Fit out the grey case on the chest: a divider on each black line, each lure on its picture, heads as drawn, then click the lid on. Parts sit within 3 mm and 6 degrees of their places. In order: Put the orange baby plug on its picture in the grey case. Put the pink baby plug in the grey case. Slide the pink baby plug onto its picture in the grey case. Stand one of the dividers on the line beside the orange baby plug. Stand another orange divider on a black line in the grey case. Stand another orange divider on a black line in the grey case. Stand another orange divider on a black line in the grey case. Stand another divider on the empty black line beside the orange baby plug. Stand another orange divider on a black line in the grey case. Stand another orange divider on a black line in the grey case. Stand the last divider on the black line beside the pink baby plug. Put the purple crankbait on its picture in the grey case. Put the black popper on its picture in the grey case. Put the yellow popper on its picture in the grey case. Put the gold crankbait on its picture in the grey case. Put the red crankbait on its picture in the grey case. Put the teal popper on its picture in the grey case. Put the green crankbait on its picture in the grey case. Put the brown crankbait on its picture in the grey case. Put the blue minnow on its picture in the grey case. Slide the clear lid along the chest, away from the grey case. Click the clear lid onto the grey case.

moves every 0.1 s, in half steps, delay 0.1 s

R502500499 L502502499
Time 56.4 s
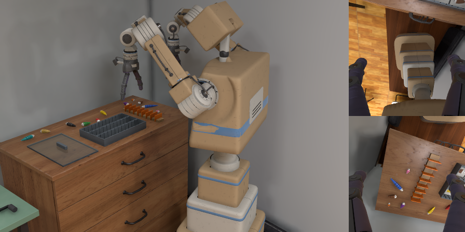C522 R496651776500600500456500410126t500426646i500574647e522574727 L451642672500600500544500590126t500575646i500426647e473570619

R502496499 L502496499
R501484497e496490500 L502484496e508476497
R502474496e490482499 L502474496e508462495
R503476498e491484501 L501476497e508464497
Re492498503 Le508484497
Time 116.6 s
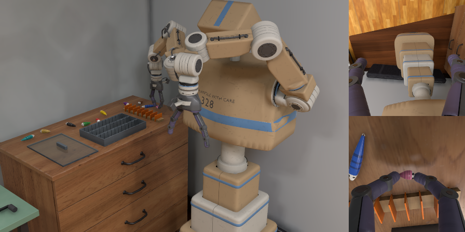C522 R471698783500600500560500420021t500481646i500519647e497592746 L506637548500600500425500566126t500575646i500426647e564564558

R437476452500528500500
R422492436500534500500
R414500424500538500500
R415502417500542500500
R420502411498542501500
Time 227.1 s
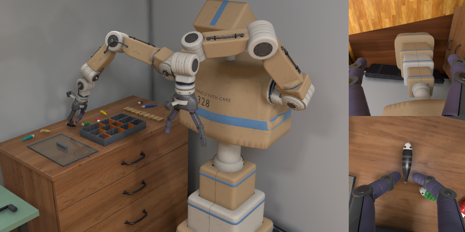C522 R371705735464591522552500585018t500482646i500517647e434600715 L504637550500600500424500565126t500575646i500426647e561564560

R503512501
R503506501
R502502499
hold
hold
Rt500506500i500495500
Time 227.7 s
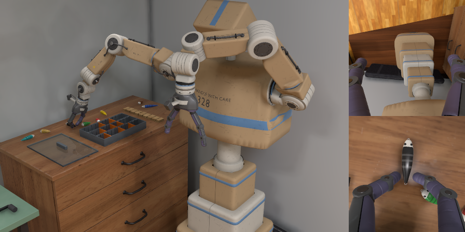C522 R371707735464591522552500585018t500482646i500517647e434602716 L504637550500600500424500565126t500575646i500426647e561564560

hold
Rt500506500i500495500
Rt500506500i500494500
Rt500506500i500494500
Rt500502499i500497499
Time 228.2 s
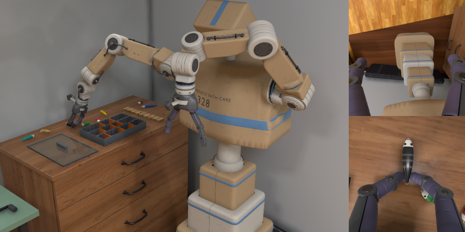C522 R371706735464591522552500585006t500489647i500512648e434601716 L504637550500600500424500565126t500575646i500426647e561564560

Rt500504497i500492496
hold
Rt500506498i500493497
Ri500494498
Rt500505499
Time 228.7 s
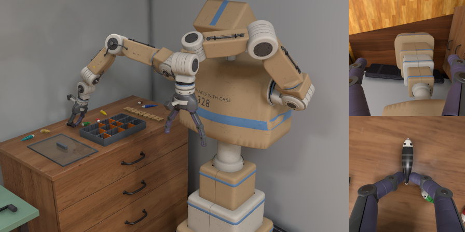C522 R371707735464591522552500585005t500489646i500511647e434602716 L504637550500600500424500565126t500575646i500426647e561564560

hold
hold
hold
R503494501
R503484501
R502468499
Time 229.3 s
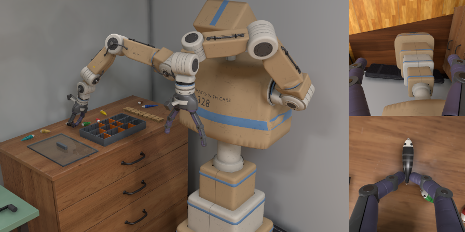C522 R371705735464591522552500585005t500489647i500511647e434600715 L504637550500600500424500565126t500575646i500426647e561564560

R503456501
R503444501
R506440501500502500500
R521458499498514497500
R537474498496530493500
